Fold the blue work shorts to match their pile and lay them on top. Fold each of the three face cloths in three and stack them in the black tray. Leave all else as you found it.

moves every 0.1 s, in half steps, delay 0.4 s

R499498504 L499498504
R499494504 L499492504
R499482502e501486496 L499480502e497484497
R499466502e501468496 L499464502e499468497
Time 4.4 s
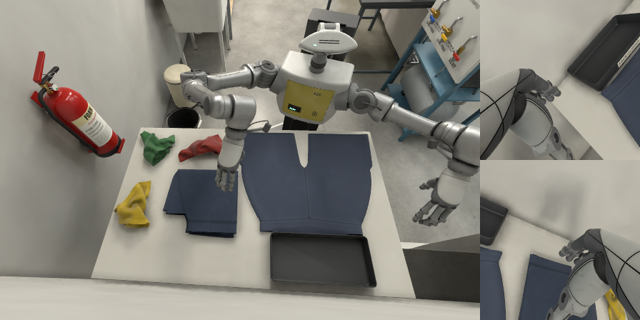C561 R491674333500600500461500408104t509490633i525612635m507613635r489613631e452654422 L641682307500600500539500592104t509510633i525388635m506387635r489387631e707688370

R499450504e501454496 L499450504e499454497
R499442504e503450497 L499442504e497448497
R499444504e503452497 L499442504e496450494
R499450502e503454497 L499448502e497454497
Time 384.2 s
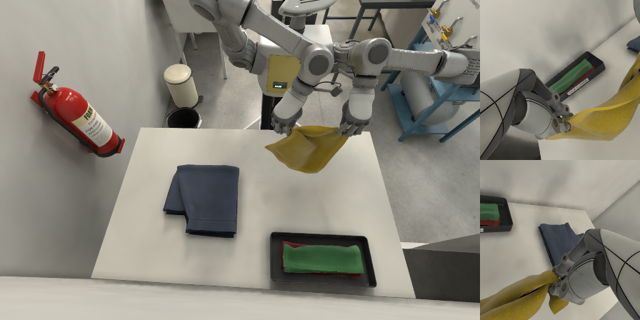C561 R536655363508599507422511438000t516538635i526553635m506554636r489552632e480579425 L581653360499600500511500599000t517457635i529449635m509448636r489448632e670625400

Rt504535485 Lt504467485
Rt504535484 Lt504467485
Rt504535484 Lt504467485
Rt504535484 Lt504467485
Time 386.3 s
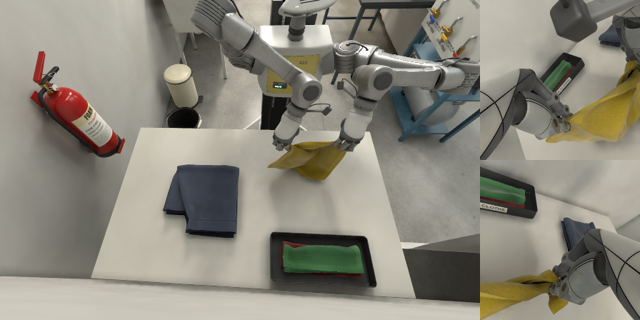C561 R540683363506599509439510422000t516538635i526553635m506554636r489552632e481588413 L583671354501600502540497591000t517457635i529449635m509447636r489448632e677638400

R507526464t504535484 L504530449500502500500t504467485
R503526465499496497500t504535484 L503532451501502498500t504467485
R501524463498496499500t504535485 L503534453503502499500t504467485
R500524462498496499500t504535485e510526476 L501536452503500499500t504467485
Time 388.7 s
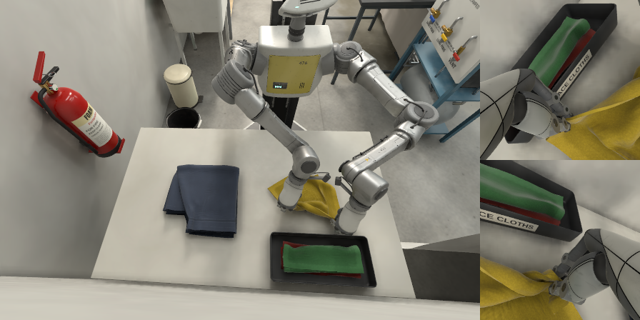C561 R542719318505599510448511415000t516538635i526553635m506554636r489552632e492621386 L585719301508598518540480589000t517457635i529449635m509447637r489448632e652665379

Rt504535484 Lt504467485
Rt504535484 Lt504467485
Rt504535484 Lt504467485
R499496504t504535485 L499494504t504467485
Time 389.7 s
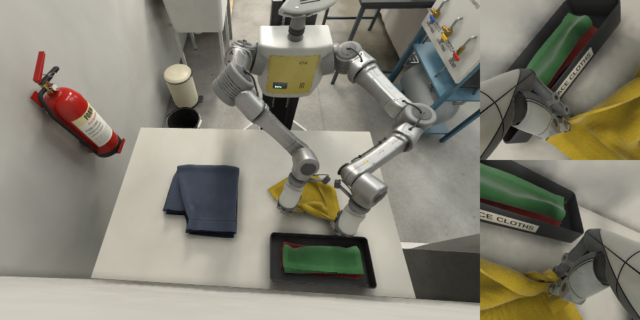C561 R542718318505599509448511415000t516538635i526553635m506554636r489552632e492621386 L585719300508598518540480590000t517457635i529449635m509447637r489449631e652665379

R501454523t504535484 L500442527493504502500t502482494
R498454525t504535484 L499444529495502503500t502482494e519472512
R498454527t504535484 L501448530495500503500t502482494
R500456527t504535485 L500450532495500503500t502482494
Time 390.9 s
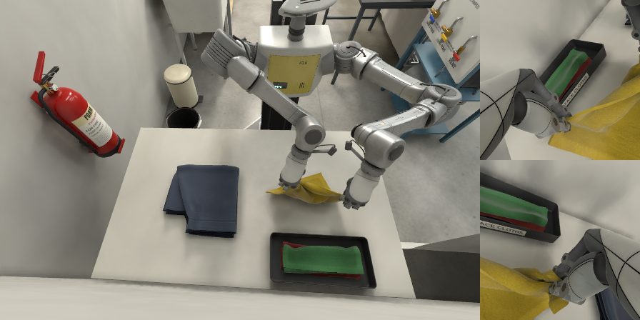C561 R542693332506599509448510415000t516538635i526553635m506554636r489552632e486602399 L586689317503600506542493590000t517457636i526446636m507446637r489449631e667651389

R499464535t504535484 L501456542497498501500t502482494
R499464535t504535485 L501458544497498501500t502482494e513476517
R500466534502502501500t504535485 L501460542497498501500t502482494e515472519
R499470529t504535484 L500468538497498501500t502482494e513480517
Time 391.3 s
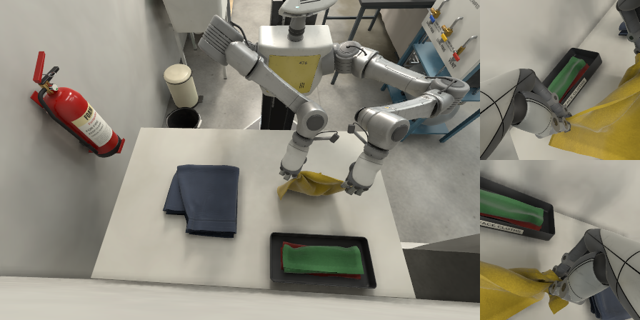C561 R543685339506599508447510416000t516538635i526553635m506554636r489552632e484597404 L586680325501600503543497590000t517457636i526446636m507446637r489449631e672647393

R496478524t504535484 L501474530t502482494
R497484516t504535484 L500482521t502482494
R498492508t504535485 L498490512t502482494
R499498504t504535485 Lt502482494
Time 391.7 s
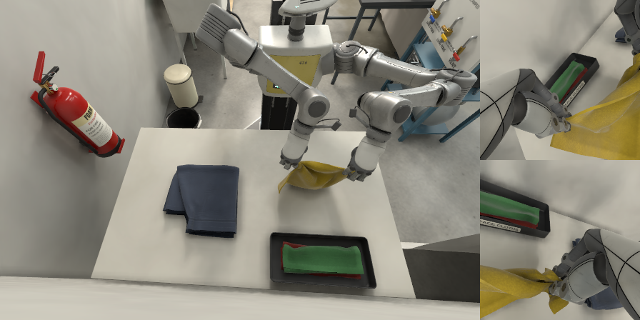C561 R543678346506599509445510417000t516538635i526553635m506554636r489552632e483592408 L587672333500600500542500591000t517457636i526446636m507446637r489449631e675642397

Rt504535484 Lt502482494
Rt504535484 Lt502482494
Rt504535484 Lt502482494
Rt504535485 Lt502482494
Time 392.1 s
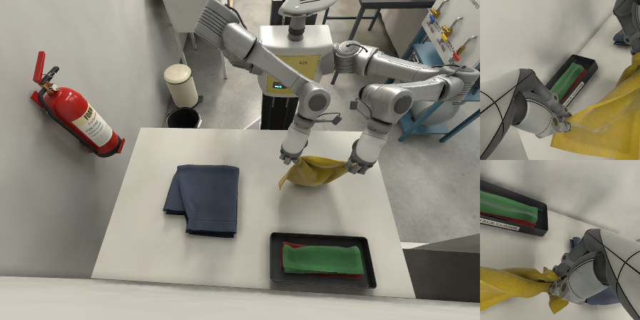C561 R543677347505599509445510417000t516538635i526553635m506554636r489552632e482591410 L587670336500600500541500591000t517457636i526446636m507446637r489449631e676640398

Rt504535485 L497496503t502482494
Rt504535484 Lt502482494
Rt504535484 Lt502482494
Rt504535484 Lt502482494
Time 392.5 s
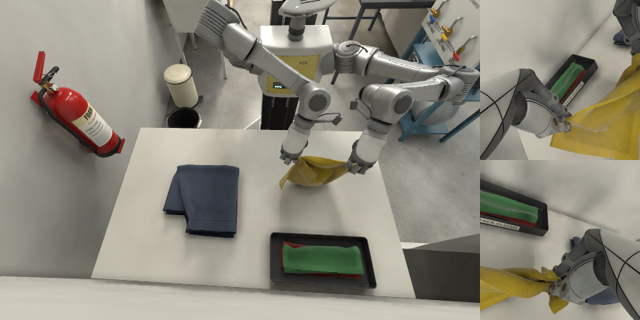C561 R543677347505599509445510417000t516538635i526553635m506554636r489552632e482591410 L587670336500600500541500591000t517457636i526446636m507446637r489449631e676640398

Rt504535485 Lt502482494
Rt504535485 Lt502482494
Rt504535484 Lt502482494
Rt504535484 Lt502482494
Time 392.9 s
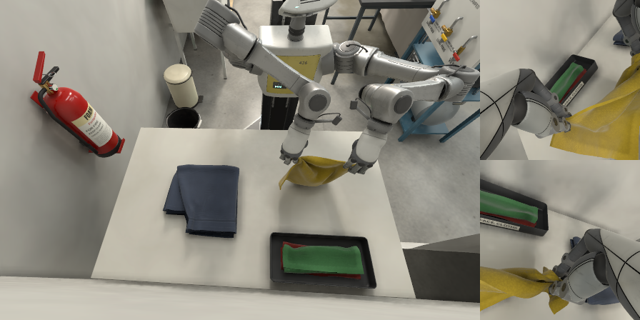C561 R543677347505599509445510417000t516538635i526553635m506554636r489552632e482591410 L587670336500600500541500591000t517457636i526446636m507446637r489449631e676640398

Rt504535484 Lt502482494
Rt504535485 Lt502482494
Rt504535485 Lt502482494
Rt504535484 Lt502482494
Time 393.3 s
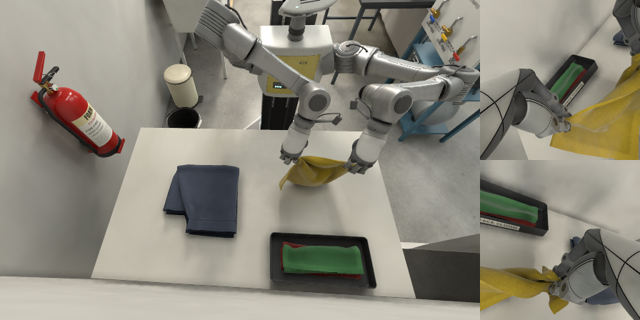C561 R543677347505599509445510417000t516538635i526553635m506554636r489552632e482591410 L587670336500600500541500591000t517457636i526446636m507446637r489449631e676640398

Rt504535484 Lt502482494
Rt504535484 Lt502482494
Rt504535485 Lt502482494
Rt504535485 Lt502482494
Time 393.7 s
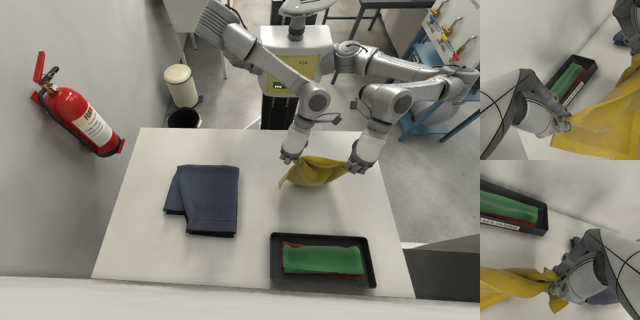C561 R543677347505599509445510417000t516538635i526553635m506554636r489552632e482591410 L587670336500600500541500591000t517457636i526446636m507446637r489449631e676640398

Rt504535484 Lt502482494
Rt504535484 Lt502482494
Rt504535484 Lt502482494
Rt504535485 Lt502482494
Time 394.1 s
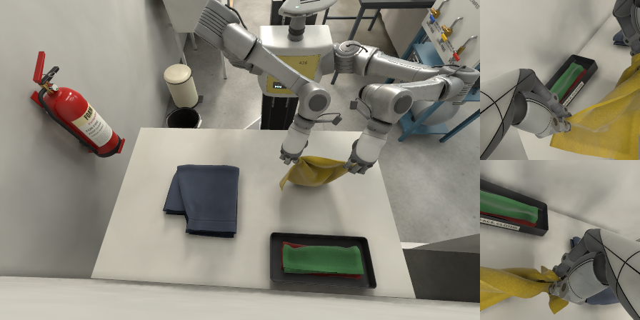C561 R543677347505599509445510417000t516538635i526553635m506554636r489552632e482591410 L587670336500600500541500591000t517457636i526446636m507446637r489449631e676640398

Rt504535485 Lt502482494
R497498501498502499500t504535484 Lt502482494
R497496501498506499500t504535484 Lt502482494
R497494501500510500500t504535484 Lt502482494
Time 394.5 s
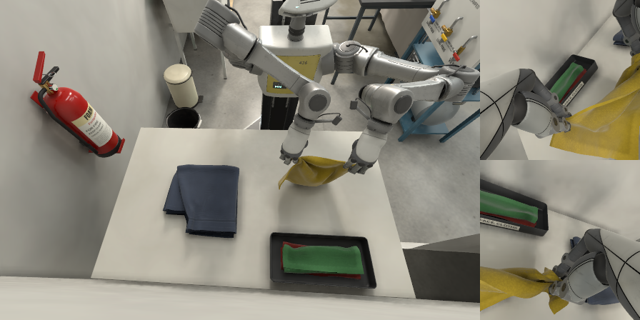C561 R543677347505599509445510417000t516538635i526553635m506554636r489552632e482591410 L587670336500600500541500591000t517457636i526446636m507446637r489449631e676640398

R498492499500514500500t504535485 L497496501500502500500t502482494
R496492499500518500500t504535485 Lt502482494
R494492498500522500500t504535484 L497496503500504500500t502482494
R495490496500522500500t504535484 Lt502482494
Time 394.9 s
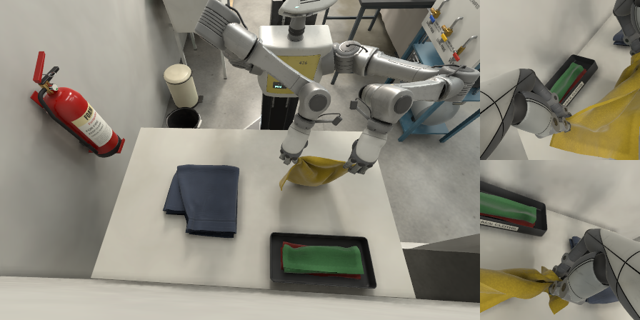C561 R543676347506599508442510419000t516538635i526553635m506554636r489552632e483591410 L587670336500600500541500591000t517457636i526446636m507446637r489449631e676640398

R497490497500524500500t504535485e526498498 L499498504498504499500t502482494
R497490497500524500500t504535485e526498498 L499498502t502482494
R496492499500524500500t504535484e524500497 L499498502500502500500t502482494
R494492498500524500500t504535484 L497496501500502500500t502482494
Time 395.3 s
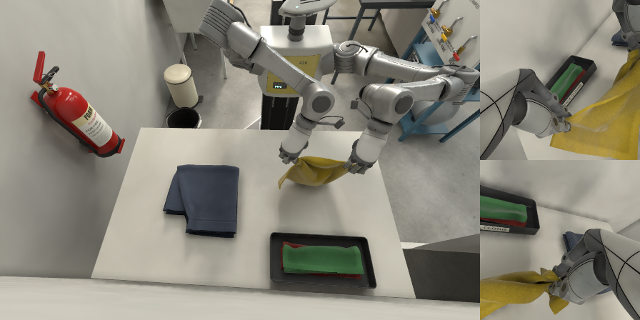C561 R542675346507599508431510428000t516538635i526553635m506554636r489552632e486590409 L587670336500600500543500590000t517457636i526446636m507446637r489449631e676640398

R493492496500524500500t504535484 L497496503500504500500t502482494
R495490496499524502500t504535484 L497496503500504500500t502482494
R496492499499522502500t504535484 Lt502482494
R496492499500520500500t504535484 L499498502500502500500t502482494
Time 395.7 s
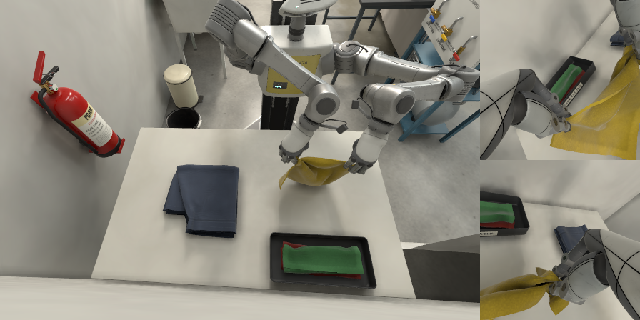C561 R542673345509599507420511441000t516538635i526552635m506555636r489552632e491590410 L587670336500600500545500589000t517457636i526446636m507446637r489449631e676640398

R496494499500516500500t504535484 Lt502482494
R496494499500510500500t504535484 L497498501500502500500t502482494
Rt504535484 Lt502482494
R497498503498502499500t504535484 Lt502482494
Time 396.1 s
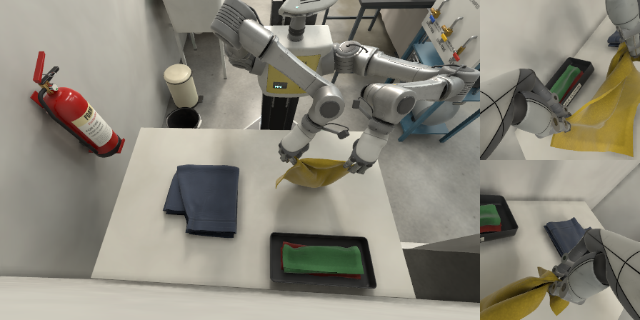C561 R541672344509599505412510454000t516538635i526552635m506555636r489552632e495590409 L587669336500600500547500588000t517457636i526446636m507446637r489449631e676641398

Rt504535484 Lt502482494
Rt504535484 Lt502482494
Rt504535484 Lt502482494
Rt504535484 Lt502482494
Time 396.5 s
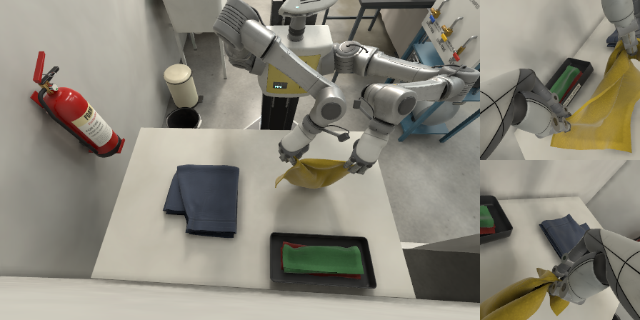C561 R541672344509599504410510458000t516538635i526552635m506555636r489552632e496590409 L587669336500600500548500588000t517457636i526446636m507446637r489449631e676641398

Rt504535484 Lt502482494
Rt504535484 Lt502482494
Rt504535484 Lt502482494
Rt504535484 Lt502482494
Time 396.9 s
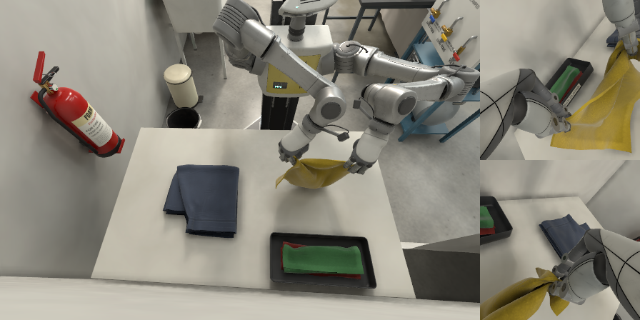C561 R541672344509599504410510459000t516538635i526552635m506555636r489552632e495590409 L587669336500600500548500588000t517457636i526446636m507446637r489449631e676641398

Rt504535484 Lt502482494
R499502497t504535484 L499500497t502482494
R501508492t504535484 L499504489t502482494
R503516484t504535484 L501512477t502482494
R505522477t504535484 L502518467t502482494
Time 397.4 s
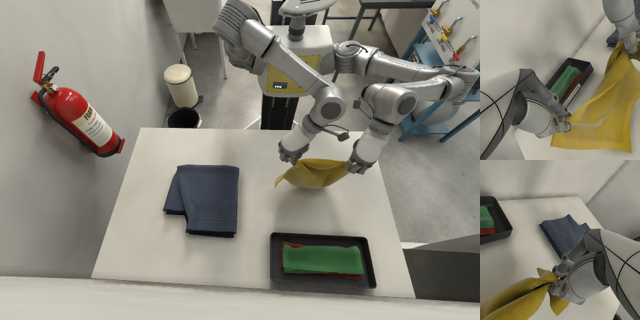C561 R541672344509599504410510459000t516538635i526552635m506555636r489552632e495590409 L587669336500600500548500588000t517457636i526446636m507446637r489449631e676641398

R507528471t504535484 L506522462t502482494
R508530469t504535484 L506526460t502482494
R509532471t504535484 L508528461t502482494
R511532472t504535484 L508530461t502482494
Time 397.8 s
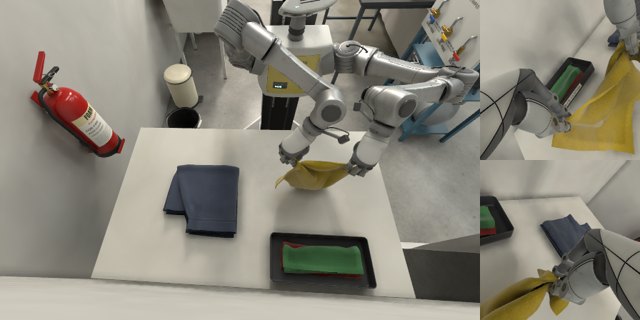C561 R542674341509599504410510459000t516538635i526552635m506555636r489552632e497593406 L587671333500600500548500588000t517457636i526446636m507446637r489449631e675642397

R513534473t504535484e527532475 L510530463t502482494
R515532473t504535484e529532476 L511534466501500498500t502482494
R516532476500498500500t504535484e527534475 L513534466t502482494
R516532478t504535484e524536476 L515536467503500499500t502482494
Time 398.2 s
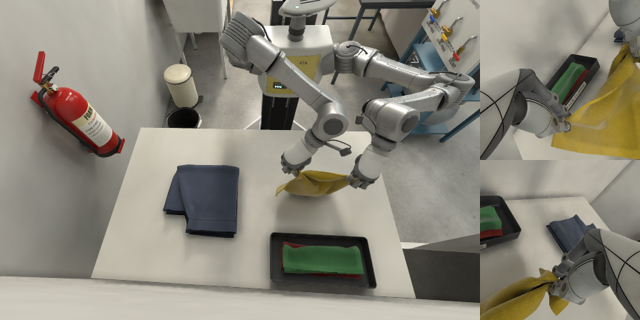C561 R544681335509599504410510459000t516538635i526552635m506555636r489552632e501598401 L589677324500600501548500588000t517457636i526446636m507446637r489449631e673647394

R517536478498496499500t504535484 L516538469503500497500t502482494
R519534479498496499500t504535484 L515538471503500497500t502482494
R519536479t504535484 L517536472503500497500t502482494
R519536479500496500500t504535484 L520538471503500497500t502482494
